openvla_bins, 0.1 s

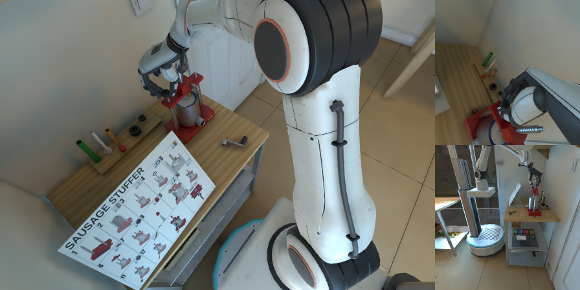R -181 -184 803, 5 47 88, -99 -9 11, 22, tips 22 45 176, 34 88 178, 8 90 178, -14 60 80, -31 60 72. Base. Camera 1614, -5 -51 -86

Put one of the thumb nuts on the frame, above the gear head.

129 129 129 130 122 131 14 128 128 128 128 128 128 128 128 128 128 128 128 128 128 128 128 128 128
